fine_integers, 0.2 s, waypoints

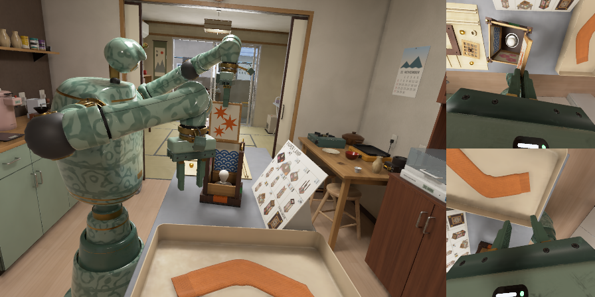R 420 -421 1119, 0 0 -100, -86 -51 0, 40. L 500 2 1273, -1 -1 -100, -14 -99 1, 5. Base. Camera 488 -1013 1405, 1 95 -30, 100 1 7
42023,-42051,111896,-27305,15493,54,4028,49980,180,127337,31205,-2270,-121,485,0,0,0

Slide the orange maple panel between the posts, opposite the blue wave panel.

41940,-41861,112004,-27318,15500,16,4028,49879,421,127384,31186,-2267,-107,0,782,-2596,252
